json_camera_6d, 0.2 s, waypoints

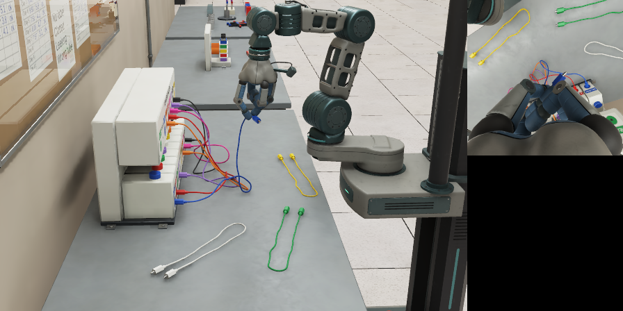R 64 -119 1743, -4 93 36, -93 10 -34, 0, tips 0 8 149, -23 0 93, 0 23 157, 16 0 121. Base. Camera 789, -1 -93 -37
{"arm": {"position": [0.064, -0.119, 1.743], "rotation": [0.354, 0.353, -0.866, -0.935, 0.097, -0.342], "gripper": 0.000, "thumb": [0.000, 0.008, 0.149], "index": [-0.023, 0.000, 0.093], "middle": [0.000, 0.023, 0.157], "ring": [0.016, 0.000, 0.121]}, "base": [0.000, 0.000, 0.000]}

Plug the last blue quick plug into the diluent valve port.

{"arm": {"position": [0.045, -0.119, 1.726], "rotation": [0.009, 0.373, -0.928, -0.997, -0.062, -0.035], "gripper": 0.000, "thumb": [0.000, 0.015, 0.144], "index": [-0.024, 0.000, 0.098], "middle": [0.000, 0.005, 0.148], "ring": [0.024, 0.000, 0.106]}, "base": [0.000, 0.000, 0.000]}
